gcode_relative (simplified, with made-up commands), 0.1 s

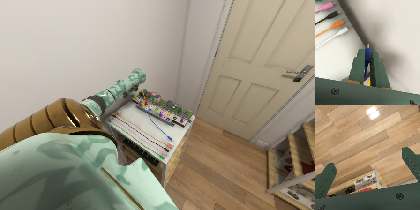R 294 -398 420, 0 0 -100, 0 100 0, 110. L 329 695 142, -29 52 -80, 49 80 34, 10. Base. Head 50 42. Camera 95 64 621, 48 57 -67, 77 -64 0

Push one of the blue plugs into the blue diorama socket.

T2 G91 G1 X9.3 Y-1.0 Z9.2 A-1.4 B-4.7 C3.5 S0.3
